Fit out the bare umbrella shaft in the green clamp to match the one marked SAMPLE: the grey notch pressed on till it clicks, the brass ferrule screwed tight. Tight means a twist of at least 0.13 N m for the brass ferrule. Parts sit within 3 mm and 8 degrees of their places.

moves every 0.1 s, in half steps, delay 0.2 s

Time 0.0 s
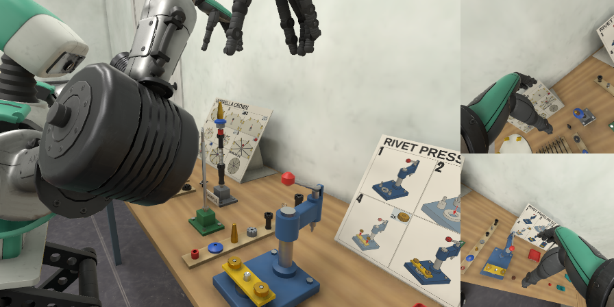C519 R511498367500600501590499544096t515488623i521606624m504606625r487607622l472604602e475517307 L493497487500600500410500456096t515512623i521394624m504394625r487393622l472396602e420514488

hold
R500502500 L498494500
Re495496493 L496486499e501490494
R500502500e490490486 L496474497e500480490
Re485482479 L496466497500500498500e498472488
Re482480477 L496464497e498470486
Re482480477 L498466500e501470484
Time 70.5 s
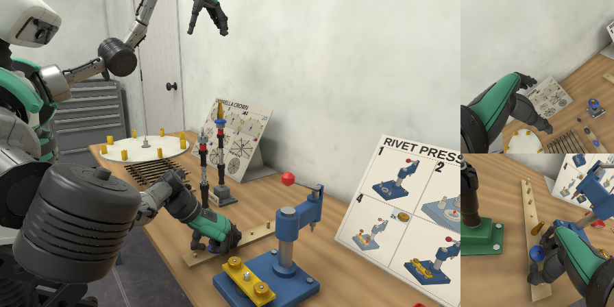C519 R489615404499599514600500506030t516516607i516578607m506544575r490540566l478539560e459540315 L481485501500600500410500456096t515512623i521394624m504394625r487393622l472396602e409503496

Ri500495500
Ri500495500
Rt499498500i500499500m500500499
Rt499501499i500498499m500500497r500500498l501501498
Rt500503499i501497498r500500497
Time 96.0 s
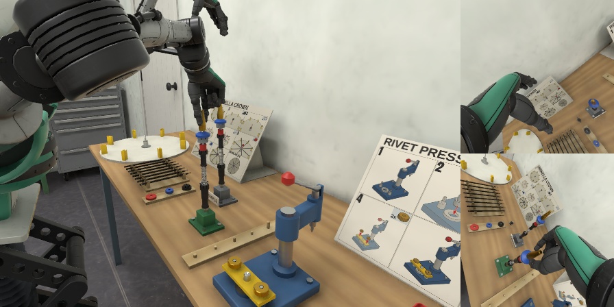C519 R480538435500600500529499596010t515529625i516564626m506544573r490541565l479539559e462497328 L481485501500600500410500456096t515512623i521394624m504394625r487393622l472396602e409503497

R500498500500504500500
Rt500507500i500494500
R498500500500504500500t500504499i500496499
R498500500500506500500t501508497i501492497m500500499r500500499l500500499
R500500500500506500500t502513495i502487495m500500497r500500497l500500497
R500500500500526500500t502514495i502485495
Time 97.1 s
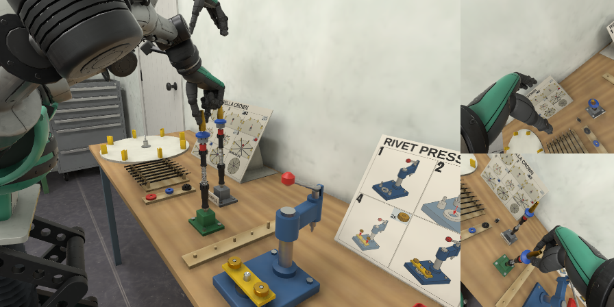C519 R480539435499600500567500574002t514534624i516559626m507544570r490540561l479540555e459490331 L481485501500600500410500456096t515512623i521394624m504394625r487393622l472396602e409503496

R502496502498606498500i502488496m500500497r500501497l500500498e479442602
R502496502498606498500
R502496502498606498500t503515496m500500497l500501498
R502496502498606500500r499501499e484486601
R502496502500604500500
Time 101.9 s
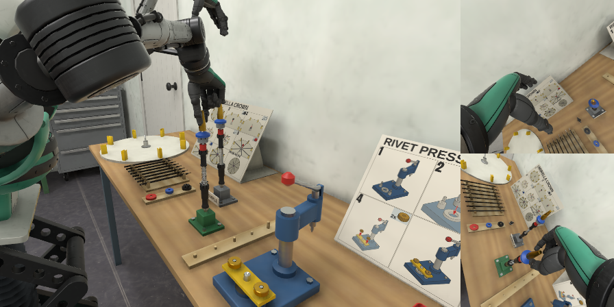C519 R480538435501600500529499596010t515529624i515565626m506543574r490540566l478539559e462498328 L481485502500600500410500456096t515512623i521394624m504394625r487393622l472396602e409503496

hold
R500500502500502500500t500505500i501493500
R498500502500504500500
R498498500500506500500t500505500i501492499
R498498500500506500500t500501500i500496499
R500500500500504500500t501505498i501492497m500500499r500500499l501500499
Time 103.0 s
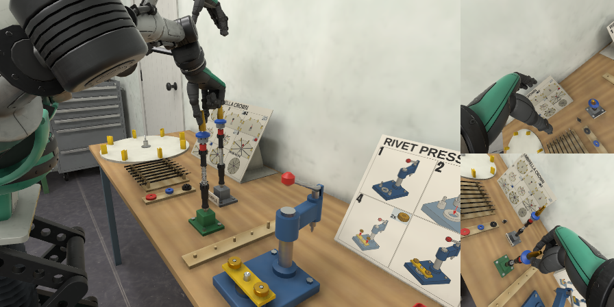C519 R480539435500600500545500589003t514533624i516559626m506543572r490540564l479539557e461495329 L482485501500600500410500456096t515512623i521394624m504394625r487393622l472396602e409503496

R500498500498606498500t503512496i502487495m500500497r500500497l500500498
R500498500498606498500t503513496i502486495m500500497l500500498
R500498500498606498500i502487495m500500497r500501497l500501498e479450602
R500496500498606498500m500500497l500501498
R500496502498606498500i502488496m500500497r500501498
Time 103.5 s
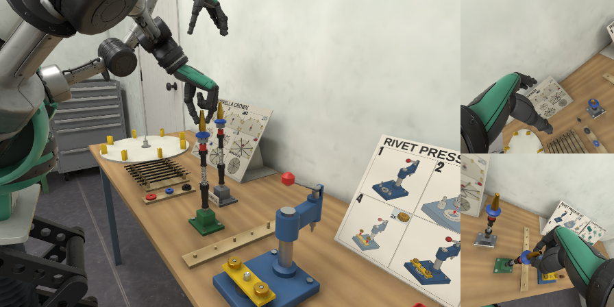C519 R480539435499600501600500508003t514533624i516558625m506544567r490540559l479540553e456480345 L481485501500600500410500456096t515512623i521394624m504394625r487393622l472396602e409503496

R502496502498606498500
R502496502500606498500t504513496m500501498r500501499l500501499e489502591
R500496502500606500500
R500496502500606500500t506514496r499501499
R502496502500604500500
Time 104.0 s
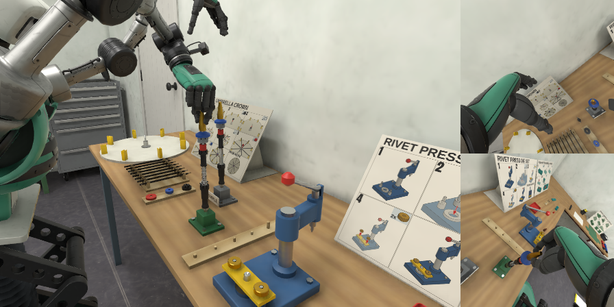C519 R480539435500600501564500423003t512533624i517558626m506544563r490541557l478541551e452475370 L481485501500600500410500456096t515512623i521394624m504394625r487393622l472396602e409503496

R501496504500604500500e495522556
R502496502500598500500e479506553
R501496504500564498500
R502496502500526498500t506512497i501486495r500501499
hold
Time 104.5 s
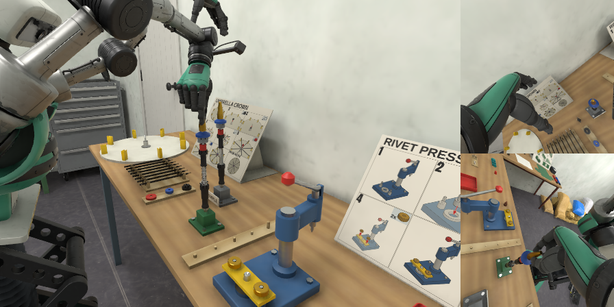C519 R480539435500600500486500401003t513534624i516559626m506545563r490542556l478542551e450480386 L481485501500600500410500456096t515512623i521394624m504394625r487393622l472396602e409503496

hold
R500496502502498500500t504508497i502489496
R500498502500490502500t501503499i500496499
R502498500500454502500t500499500i500501500e503494484
R502498500500418500500t499499500i500501500
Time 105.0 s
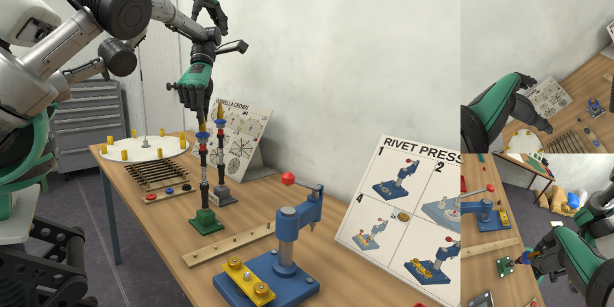C519 R480539435501600500475500403002t515535624i515560626m506545563r490543556l478542551e450480387 L481485501500600500410500456096t515512623i521394624m504394625r487393622l472396602e409503496

R500498498502398500500t500498500i500501500
R498498498500394500500t500497500i500502500
R498500498500394500500t500495500i500505499m500500502r500499502l500499501
R500500500500394502500t500495500i500503499e515494421
R500500500500396502500t500498500m500499507r500500505l501498505
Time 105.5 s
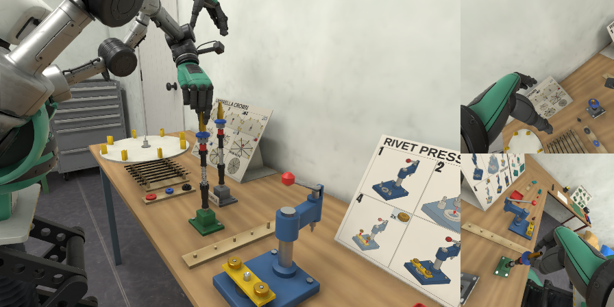C519 R480539435500600500552500414008t515531624i515563626m506545563r490543556l478542551e450475378 L481485502500600500410500456096t515512623i521394624m504394625r487393622l472396602e409503497

R500500498500396500500m500499504r500499504l501499504
R498500498500396500500m500498505r501497504l501498504
R498500498500394500500i500499500m500499504r500499505l500500504
R498500500502394502500e517540397
R498502500502396502500m500500502r500501503l500500502
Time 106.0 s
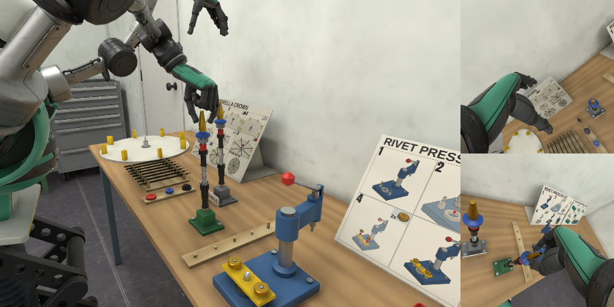C519 R480539435500600500600500493011t515528624i515566625m507543570r490540562l479539556e454476355 L481485501500600500410500456096t515512623i521394624m504394625r487393622l472396602e409503496

R500502498502396502500m500501502
R500502498502394502500e516566428
R500500498502394502500
R500500500502402502500m500501501
R502502500502438502500
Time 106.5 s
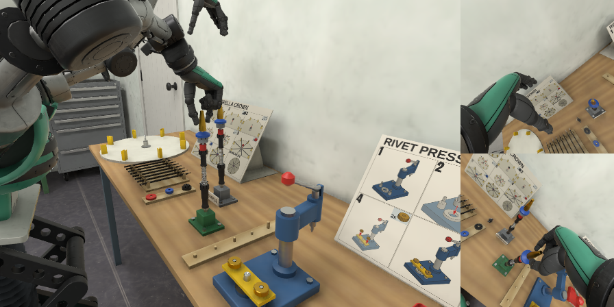C519 R480539435501600500570500572011t515528624i515565625m507543573r490541566l478539559e459490332 L481485501500600500410500456096t515512623i521394624m504394625r487393622l472396602e409503496

hold
hold
hold
hold
hold
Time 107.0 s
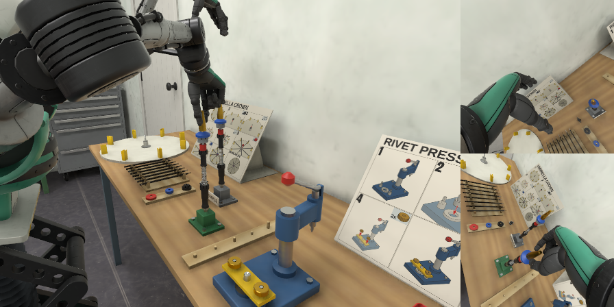C519 R480539435501600500530499595011t515528624i516565625m507544574r490541566l478539559e462498328 L481485502500600500410500456096t515512623i521394624m504394625r487393622l472396602e409503496

Rt500504500i500495500
R498498500500504500500
R498498500t500504500i500495500
R498500500500504500500t500504500i500497500
R500500500500506500500i500499499
R500500500500512500500t500501500i501496499
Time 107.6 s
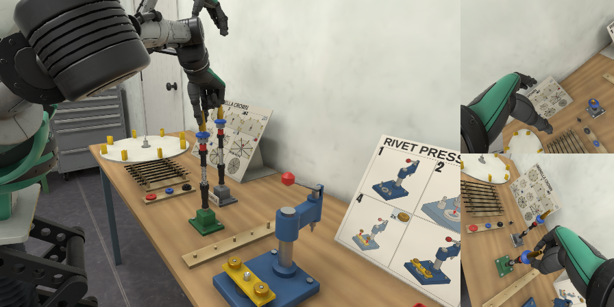C519 R480539435500600500532499595005t515532624i515561626m507544574r490541566l478539559e462498328 L481485502500600500410500456096t515512623i521394624m504394625r487393622l472396602e409503496

R500500500500544500500t501505498i502491497m500500499r500500499l501501499e489470508
R500500500498582500500t501510496i502487496m500500497r500500497l501500497
R498498500498602500500t502512496i502487496l501500497
R500498500500606498500m500500497r500500497e481434564
R500498500500606498500m500500497r500500497l501500498
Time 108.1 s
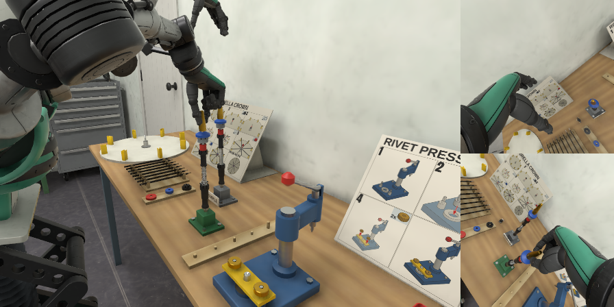C519 R480539435500600500552500585004t515533624i516559625m507544573r490541565l479539559e460492330 L482485501500600500410500456096t515512623i521394624m504394625r487393622l472396602e409503496

R500498500498606498500m500500497l500500498
R500498500498606498500m500500497r500500497l500500498e481450602
R500496502498604498500i501489496m500500497l500500498
R500496502498604500500t504512496m500500497r499501497l500501498
R502498502498606500500e486494599
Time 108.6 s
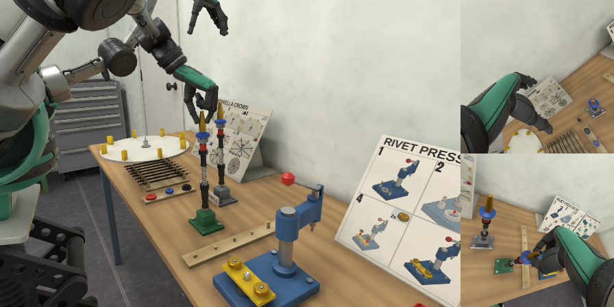C519 R480539435500600501600500497003t514533624i517558625m507544568r491540560l479539554e455477350 L481485501500600500410500456096t515512623i521394624m504394625r487393622l472396602e409503496

R502496502498606500500t504513496m500500497r500501498l500501499
R500496502498606500500
R499496504500604500500e498520573
R499498504500604500500t505513496m500501499r499501499l500501499
R499498504500604500500e496522552
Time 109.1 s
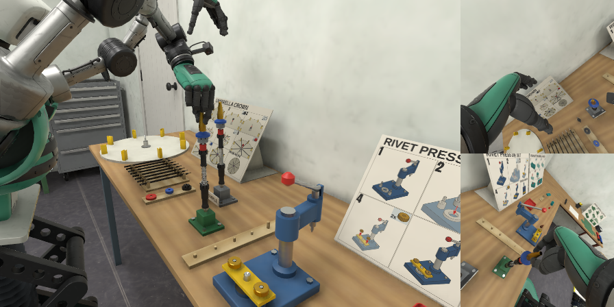C519 R480539435500600500556500417003t513533624i516558625m507544564r490541557l479540552e452476374 L481485501500600500410500456096t515512623i521394624m504394625r487393622l472396602e409503496

R500498502500598500500e486512550
R501496504500564500500
hold
R500498502502504500500t503509497i502487495r500501499
hold
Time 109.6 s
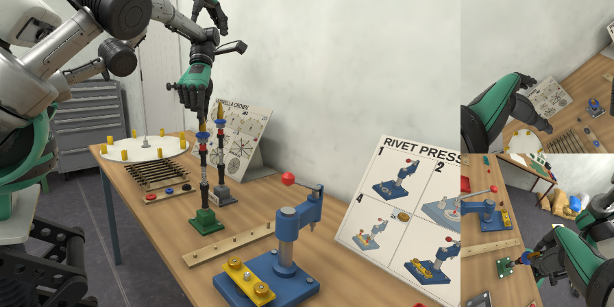C519 R480539435501600499477500403002t515535623i516560626m507545563r490542556l478541551e450480387 L481485502500600500410500456096t515512623i521394624m504394625r487393622l472396602e409503496

R500498502
Rt502507498i502490497
R500498502502498502500t500502499i500496499
R500498500500490502500t500499500i500501500
R500500500500454500500t500498500e501492484
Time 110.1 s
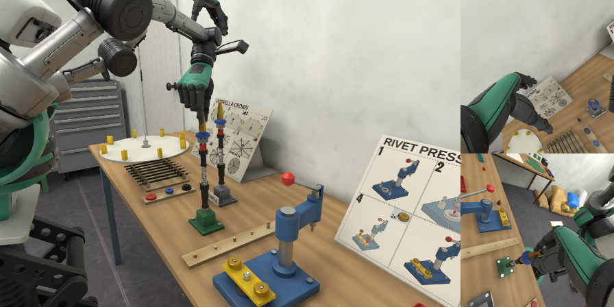C519 R480539436501600500475500403002t516535623i516560626m507545563r490543556l478541551e450480387 L481485501500600500410500456096t515512623i521394624m504394625r487393622l472396602e409503496

R500500500500418500500t500498500i500501500
R498498498500398502500t500498500i500502500
R498498498500394502500
R498500498500394500500i500502499m500500502r500499501l500499501
R500500498500396500500i500501500e515490419
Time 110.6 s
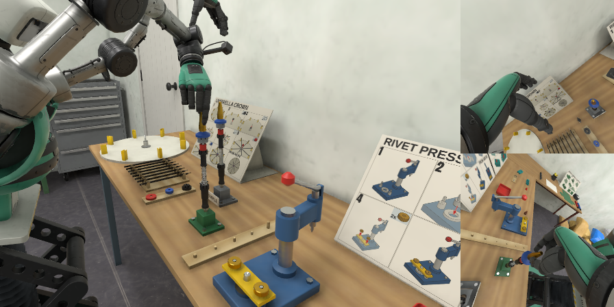C519 R480539435500600500534500406007t516532623i515563626m507545563r490543556l478541551e450477381 L481485502500600500410500456096t515512623i521394624m504394625r487393622l472396602e409503496

R500500498500396500500l500500501
R500500498500396502500r500500501
R498502498500394502500
R498500498502394502500
R500500498502396502500t499502500e515540397
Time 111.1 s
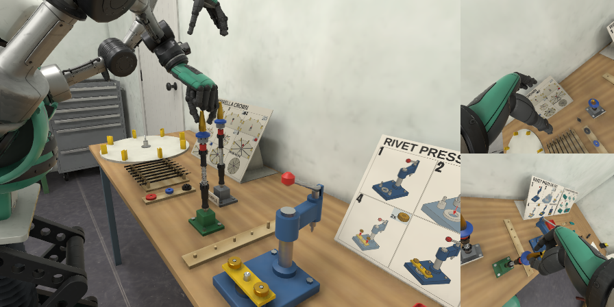C519 R480539435500600500597500474009t516531623i516565626m507545564r490542557l478541552e453475360 L481485502500600500410500456096t515512623i521394624m504394625r487393622l472396602e409503497

R500500498502396500500t499501500
R500502500502396500500
R500502500502394502500e516566428
R500502498501394504500
R500500498502402502500
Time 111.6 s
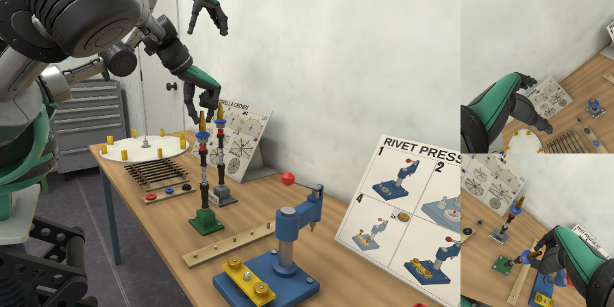C519 R480539435501600500576499564008t515532623i516565626m507545564r490542557l478541552e459487335 L481485501500600500410500456096t515512623i521394624m504394625r487393622l472396602e409503496

R502500500502438502500t500499501m500498503r500500502l501499502
R502500500502476502500t500498501m500499503l501499504
Rm500497505r500499506
Rt500498500m499498504
Rm499499504r500499504l500500502
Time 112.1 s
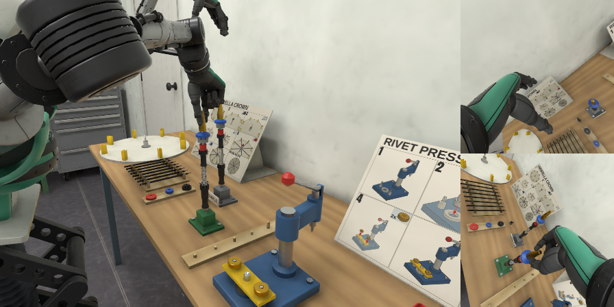C519 R480539435501600500529500596009t515530624i516565626m507544567r490542560l478540555e462498328 L482485501500600500410500456096t515512623i521394624m504394625r487393622l472396602e409503496

Rr500500502
Rt500505500i500494500m500502504r500500502l501499503
R500500500500504500500t500505500
R498500500500506500500i500493500m500501502
R498500500i500498499
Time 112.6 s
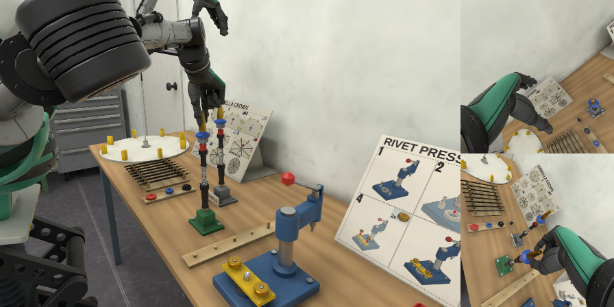C519 R480539435500600500530500595006t515531624i516562626m506543573r490541565l479539559e462498328 L481485501500600500410500456096t515512623i521394624m504394625r487393622l472396602e409503496

R498500500500504500500t500504499i501493498m500500499
R500500500500506500500t501509497i502488496m500500497r500500497l500501498
R500500500500528500500t502513496i503485495l501500497e491478505
R498500500500564500500m500500497r500500497l501500497
R498500500500592500500i502487495m500500497r500500497l501500498
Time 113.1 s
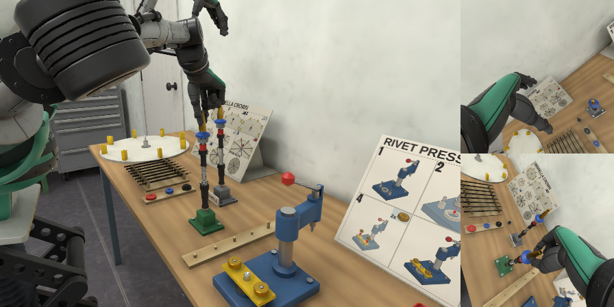C519 R480539435500600500536500593003t515533624i516559626m506544573r490541564l479539558e462498328 L481485501500600500410500456096t515512623i521394624m504394625r487393622l472396602e409503496

R498500500500604500500m500500497r500500497l500500498e483436554
R500498500498606498500m500500497r500500497l500500498
R500498500498606498500
R500498500498606498500t504512496m500500497r500501497l500501498e482446600
R500498500498606498500
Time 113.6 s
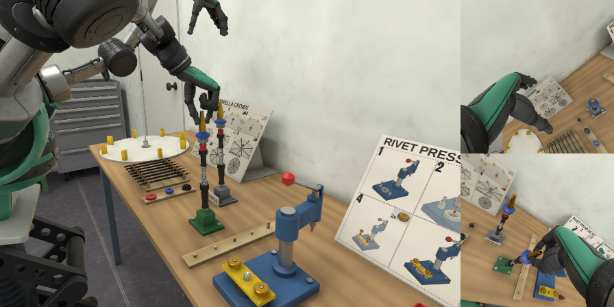C519 R480539435500600501594500535003t514533624i516559625m506544568r490540560l479539554e458484338 L481485501500600500410500456096t515512623i521394624m504394625r487393622l472396602e409503496

R500498502498606498500i501488496m500500497r500501498l500501498
R502498502498606500500e484486601
R502496502500604500500i502489496m500501498r500501498l500501499
R502496502500604500500
R501496504500604500500t505514496m500501499r499501499l500501499
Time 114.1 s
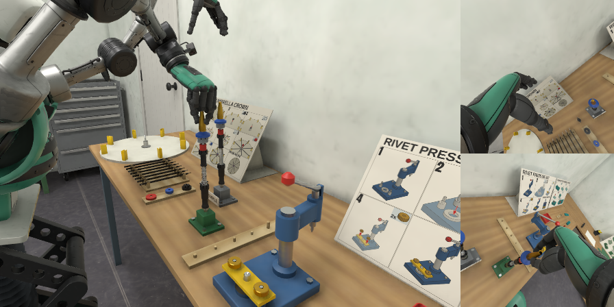C519 R480539435500600501583500444004t514532624i516558625m506544564r490541557l478541552e453475363 L481485501500600500410500456096t515512623i521394624m504394625r487393622l472396602e409503496

R501498504500606500500e501524571
R501498504500606500500
R502498502500604500500e491516553
R502498502500582500500e483504542
R502496502500542500500
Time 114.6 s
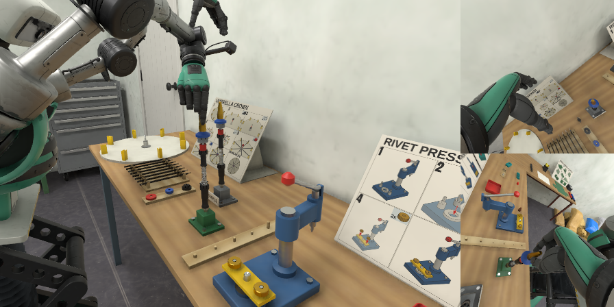C519 R480539435501600501512501401003t513534624i516559625m506545563r490542556l478542551e452480382 L481484501500600500410500456096t515512623i521394624m504394625r487393622l472396602e409503496

R500498502
Rt505510497i502486496r500501500
hold
Rt502505499i501493498
R500498502502498500500t499500500i500500499r500499500
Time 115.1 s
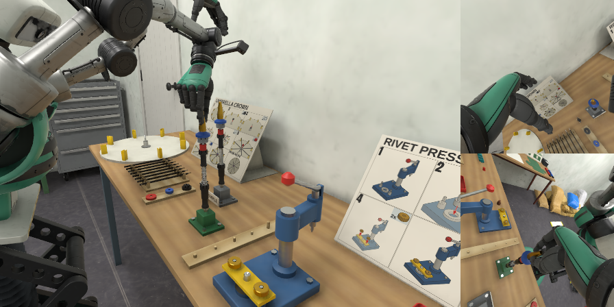C519 R480539435500600500475500403003t516535624i516560626m506545563r490543556l478542551e450480387 L481485501500600500410500456096t515512623i521394624m504394625r487393622l472396602e409503497

R500500502502474500500t499499500i500501500e504498490
R500500500500434502500t499498500i500501500
R500500498500406502500t500498500i500501500
R500498498500396500500t500497500i500502499
R498498498500394500500i500503500m500500501r500500501l500500501
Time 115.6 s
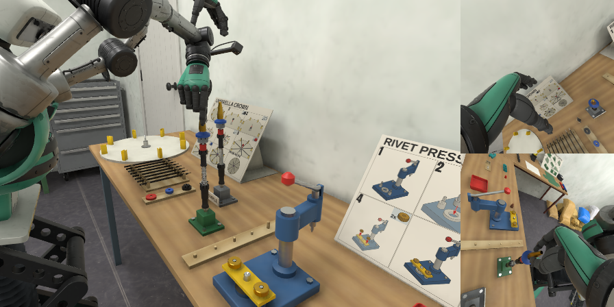C519 R480539436500600500506500400006t515533624i516562626m506545563r490542556l478542551e450479385 L482485502500600500410500456096t515512623i521394624m504394625r487393622l472396602e409503496

R498498498500394500500i499502500m500500502r500500502
R500500498500396500500t500499500i499501500m500501504l500499501e501482421
R500502500500396500500t500499500m500499504r500499506l501497503e512498411
R498500500500394502500m500500504l501498503e528522401
R498500498500394502500r500499504l501499503
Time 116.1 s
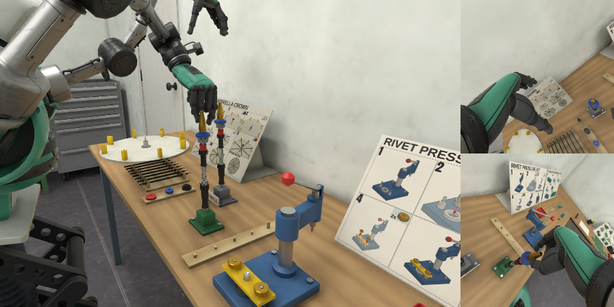C519 R480539435500600500580500440010t515530624i515565626m507545565r490542558l478541552e450473368 L481485501500600500410500456096t515512623i521394624m504394625r487393622l472396602e409503496

R500502498502396500500m500500502r500500502
R500502498502396502500m500500502r500500502l500500502
R498500500500396502500m500500502r500500502
R498500500502396502500m500500502l500500502e513560421
R500502500502394502500r500499501
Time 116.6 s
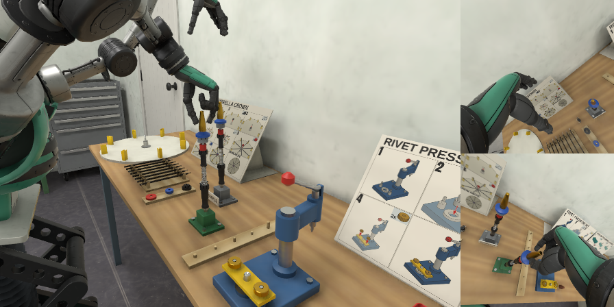C519 R480539435500600500595500531010t515530624i515565626m507545570r490541564l478539556e457482342 L481485501500600500410500456096t515512623i521394624m504394625r487393622l472396602e409503496

R500500498502394502500m500500502r500499501l501500502
R502500498502418502500
R504500499504460503500m500499501l500500502
Rm499499501l500500501
hold
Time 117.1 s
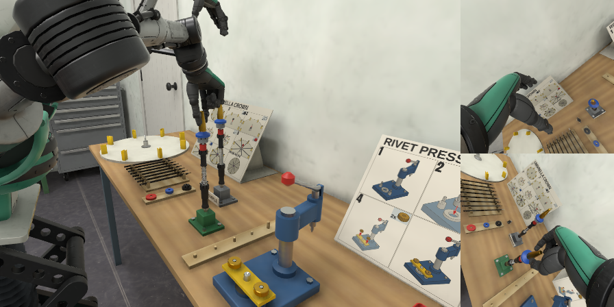C519 R480539435501600500531500595010t515530624i515565626m507545573r490540566l479539559e462497328 L481485501500600500410500456096t515512623i521394624m504394625r487393622l472396602e409503497

Rm500500501
Rm500500501
Rt500502501i500496500
Rt500504501i501494500
R498500502498504500500t500504500i501494500
Rt500506500i501494500
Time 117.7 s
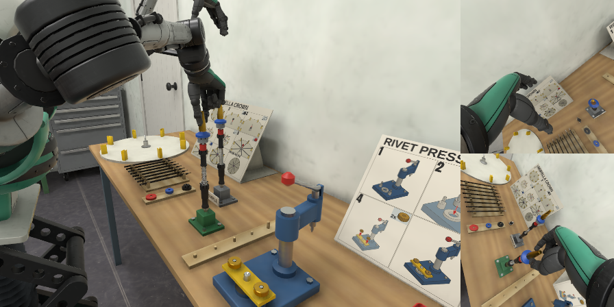C519 R480539435500600501530499595009t515530624i515564626m506544574r490540566l479539559e462498328 L481485501500600500410500456096t515512623i521394624m504394625r487393622l472396602e409503496

R498500500500504500500t500504499i500496499
R498500498500506500500t501509497i501492497m500500498r500501499l500500499
R500500500500512500500t502513495i502487495m500500497r500500497l501500497
R500500500500544500500t502514496i502486495m500500497e489470508
R500500500500582500500m500500497r500500497l501501497
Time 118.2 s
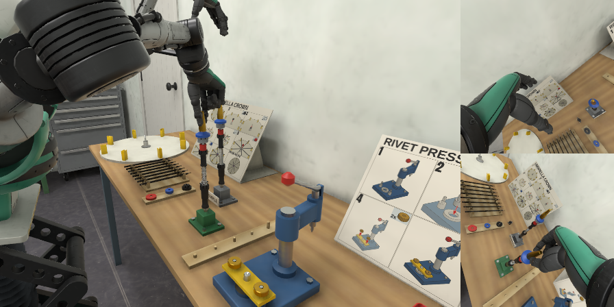C519 R480539435500600500534499594003t515533625i516560626m506544574r490540566l478539559e462498328 L481485501500600500410500456096t515512623i521394624m504394625r487393622l472396602e409503496

R498500500498602500500m500500497r500500497
R500500500498604498500m500500497r500500497l500500498e483434564
R500498500500604498500m500500497r500500497l500500498
R502498500500606498500
R502498500498606498500m500500497r500501497l500501498e481452604
